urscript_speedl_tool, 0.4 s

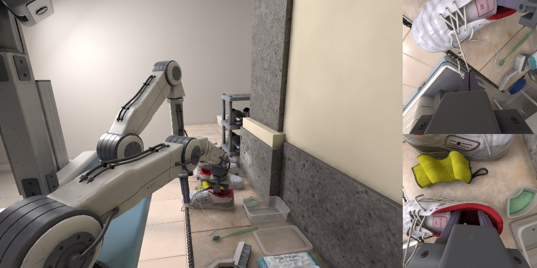R 75 544 820, 7 95 30, 95 3 -31, 39. L -79 493 733, 12 92 -37, 81 -31 -50, 1. Camera 579, -1 27 96, 100 3 0

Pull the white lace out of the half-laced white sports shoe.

speedl(in_tool([0.000, 0.000, 0.000, 0.00, 0.00, 0.00]), a=5) # right
rq_move(123) # right
speedl(in_tool([-0.074, 0.055, -0.017, -0.07, -0.39, 0.19]), a=5) # left
rq_move(254) # left
